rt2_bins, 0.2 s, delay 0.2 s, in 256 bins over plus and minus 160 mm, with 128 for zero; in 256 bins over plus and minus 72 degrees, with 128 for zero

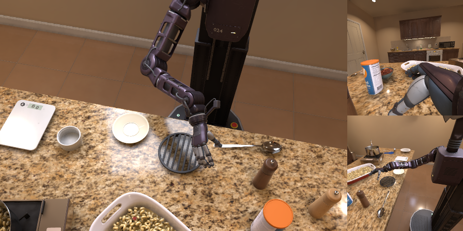R 627 35 161, 35 70 -63, 94 -24 25, 81, tips 13 -10 103, 18 89 104, 3 90 105, -11 90 102, -24 88 86. Camera 1196 -33 1168, -57 -8 -82, -19 98 4

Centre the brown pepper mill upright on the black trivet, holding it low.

0 121 143 126 130 134 129 0 128 128 128 128 128 128 128 128 128 128 128 128 128 128 128
